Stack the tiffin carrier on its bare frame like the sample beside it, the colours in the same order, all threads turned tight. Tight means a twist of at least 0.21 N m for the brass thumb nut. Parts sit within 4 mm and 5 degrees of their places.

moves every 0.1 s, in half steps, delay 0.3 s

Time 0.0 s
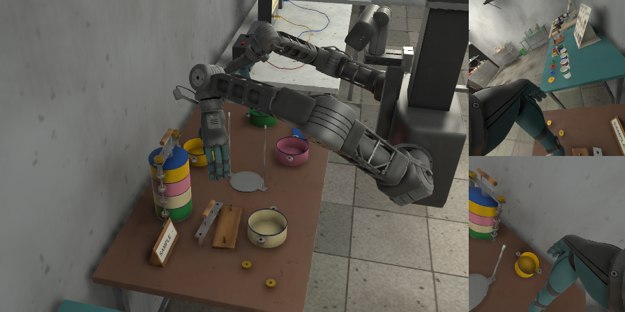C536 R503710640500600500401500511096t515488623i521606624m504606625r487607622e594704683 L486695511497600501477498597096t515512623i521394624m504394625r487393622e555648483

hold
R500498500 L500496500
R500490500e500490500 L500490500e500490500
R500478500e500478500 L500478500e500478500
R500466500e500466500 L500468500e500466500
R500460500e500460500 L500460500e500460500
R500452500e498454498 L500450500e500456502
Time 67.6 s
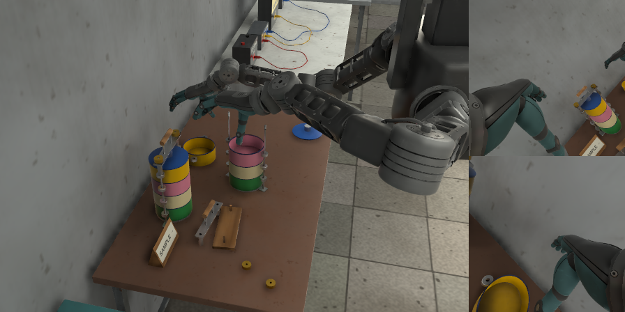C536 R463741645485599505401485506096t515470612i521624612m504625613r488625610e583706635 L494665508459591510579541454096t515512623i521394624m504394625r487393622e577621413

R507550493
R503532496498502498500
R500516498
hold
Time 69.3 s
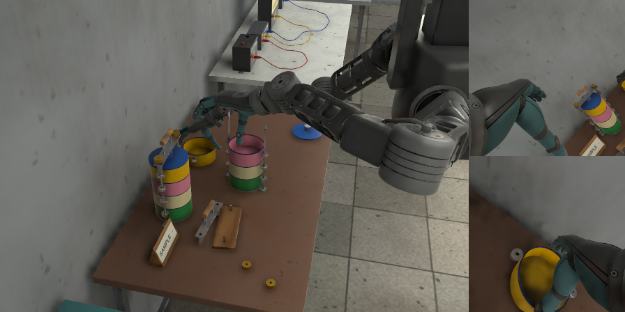C536 R468772641500600501402500521096t515470612i521624612m504625613r488625610e580708627 L494665508459591510579541454096t515512623i521394624m504394625r487393622e577621413

hold
Rt500503503i500496504m500495504r500494504
hold
Rt500503502i500494504m500495504r500495504
Rt500502501i500493505m500495504r500495503
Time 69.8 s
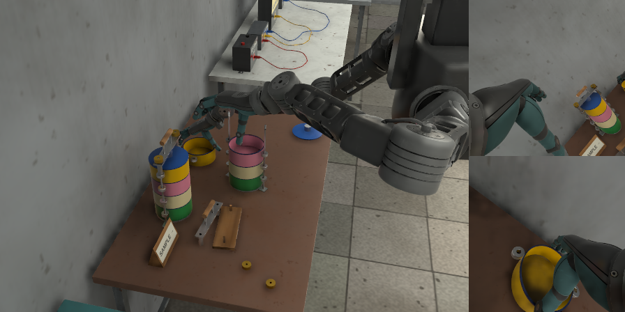C536 R468773641500600501402500521096t515470612i521624612m504624613r488625610e580708627 L494665508459591510579541454096t515512623i521394624m504394625r487393622e577621413

Rt500502501i500493504m500495503r500495503
Rt500503501i500496502m500494503r500495503
Rt500501500i500500499m500494503r500496503
R502500500500500498500t500498499m500495503r500496503
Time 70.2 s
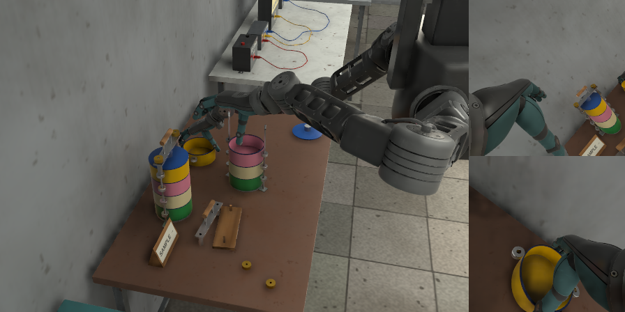C536 R468772641500600501402500521096t515474615i521617618m504618619r488617615e580708627 L494665508459591510579541454096t515512623i521394624m504394625r487393622e577621413

R500500500t500501501i500499501m500501500r500496503
Rt500515506i500491504m500497500
Rt501531510i500483506m500493501
Rt502539509i499477506m500486502
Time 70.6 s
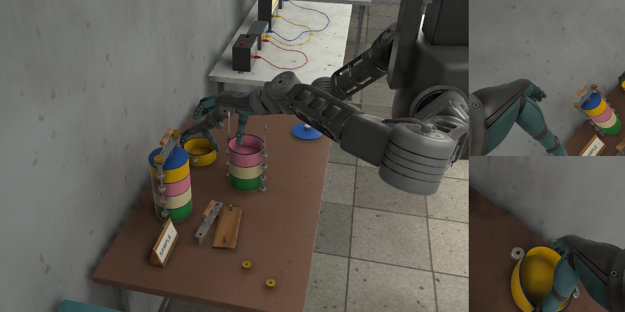C536 R468772641501600501402501521096t515473615i521616618m504613622r488612619e579708627 L494665508459591510579541454096t515512623i521394624m504394625r487393622e577621413

Rm500486502r500499500
Rt501538507i499476507m500484503r500490502
Rt500537506i499476506
Rr500493502
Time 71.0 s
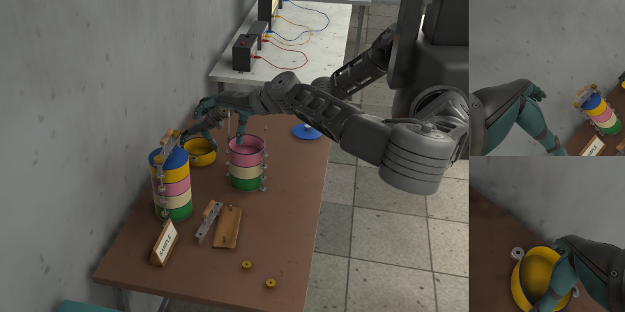C536 R468772641501600501402501521096t516480618i521613619m504613622r488610620e579707626 L494665508459591510579541454096t515512623i521394624m504394625r487393622e577621413

hold
R502498500t498537506m501484502
R502490498
R500472500t497536506r501493502
R498452502
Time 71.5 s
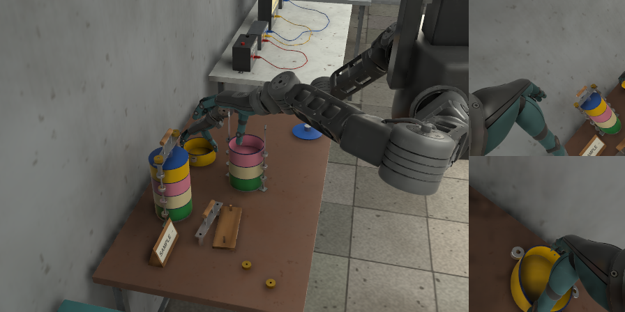C536 R468772641501600501402501521096t517480619i521613620m504612622r487608621e579707626 L494665508459591510579541454096t515512623i521394624m504394625r487393622e577621413

R498430502t496536505
R498412500
R500396498500496500500t495535505r502492502
R503386496500490500500
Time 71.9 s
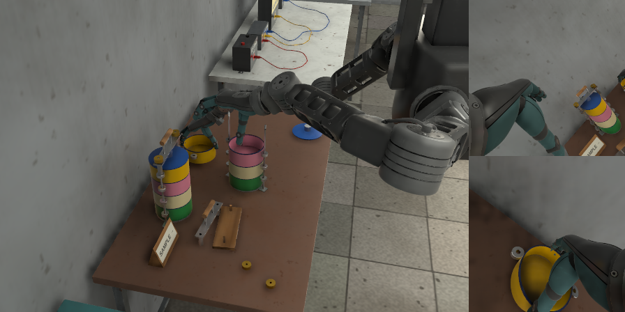C536 R468765641501600501402501521096t517480619i521613619m504613622r487609621e581708628 L494665508459591510579541454096t515512623i521394624m504394625r487393622e577621413

R510382492500482500500t495533505i499474507m501481503r502491502
R517382487500474500500
R522384479498466500500
R524384478498460500500
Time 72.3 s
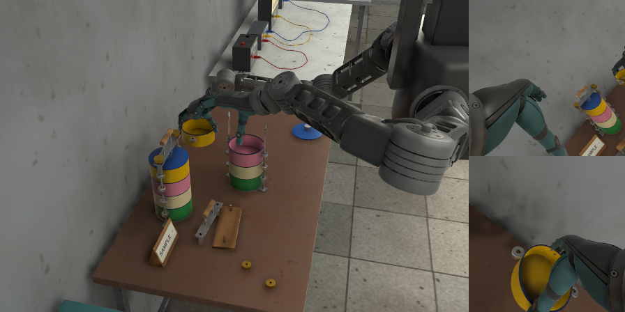C536 R468743640501600502401500517096t516481620i521614619m504613622r487609620e581706633 L494665508459591510579541454096t515512623i521394624m504394625r487393622e577621413

R526384476500456500500t494533505
R529386475500456498500
R536396470500456498500
R545412461498454500500
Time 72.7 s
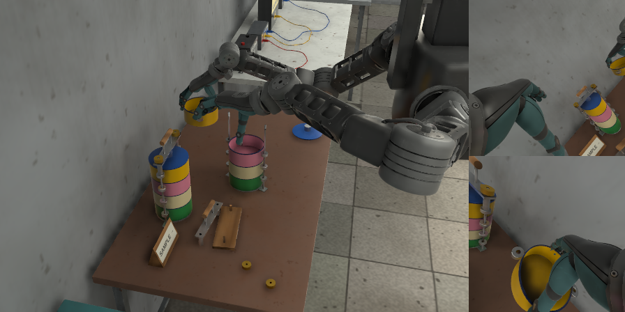C536 R473719636500600501400500491096t516481620i522614619m504613622r488609620e580701639 L494665508459591510579541454096t515512623i521394624m504394625r487393622e577621412

R560438449498454500500t497532505
R574464436498456498500
R584484427500456498500
R588494424498456500500
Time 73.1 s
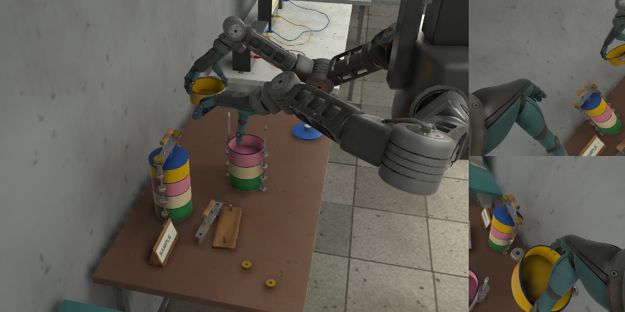C536 R482699629500600502409501459096t514480619i522613619m504613622r488609620e579697643 L494665508459591510579541454096t515512623i521394624m504394625r487393622e577621412

R583498429498460500500
R572500437498466498500t498530505i497474506r502490503e525514508
R558502449498472498500e522504516
R545504461498478498500e516504511
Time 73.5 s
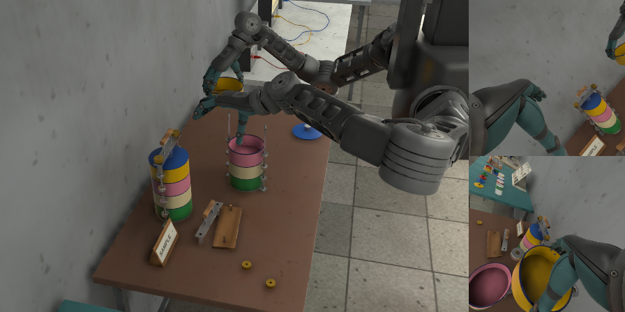C536 R499695613499600502426501433096t514480619i522614619m505613622r488609620e585702643 L494665508459591510579541454096t515512623i521394624m504394625r487393622e577621413

R531508473498486498500
R515514484500492498500t496530505m501481503r502489503
R505512495
hold
